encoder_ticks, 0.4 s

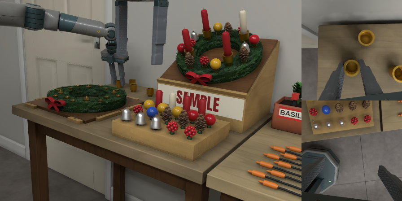R joints -19 124 26 120 -60 77 -140, 457 -393 268, 0 0 -100, 0 -100 0, 128. L joints 87 26 -98 50 -99 70 -128, 856 316 28, 26 11 -96, 40 -91 0, 35. Torso joints 616. Base. Camera 37 -976 358, 60 76 -26, 79 -61 4
1831,3462,2342,3416,1363,2920,457,128,3034,2339,930,2620,920,2843,589,35,616,0,0,2048

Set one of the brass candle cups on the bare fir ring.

1831,3462,2341,3418,1361,2919,458,128,3088,2404,906,2824,901,2902,781,1,616,0,0,2048
